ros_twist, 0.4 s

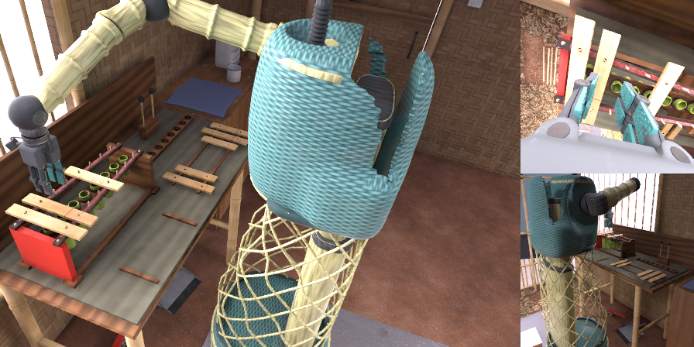R 682 336 280, 0 0 -100, -6 -100 0, 40. Base. Camera -59 1007 1084, 16 -75 -64, -95 -28 10

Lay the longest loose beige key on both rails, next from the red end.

twist: {linear: {x: -0.074, y: -0.225, z: 0.042}, angular: {x: 0.00, y: -0.01, z: 0.02}}
gripper: {position: 0.047}
cmd_vel: {linear: {x: 0.000, y: 0.000}, angular: {z: 0.000}}
